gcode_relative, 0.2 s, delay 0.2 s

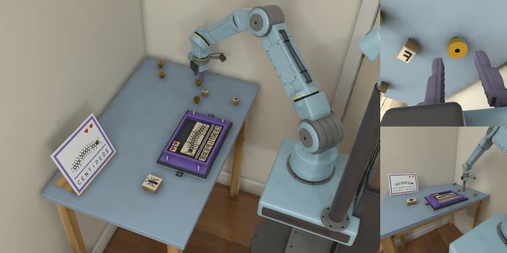R 584 -277 54, 0 0 -100, 79 -61 0, 35. Base. Camera 34 1140 1331, 27 -64 -72, -92 -39 0

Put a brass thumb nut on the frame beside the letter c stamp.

G91 G1 X2.8 Y-0.4 Z-11.5 A0.0 B0.0 C-5.1 S35.4
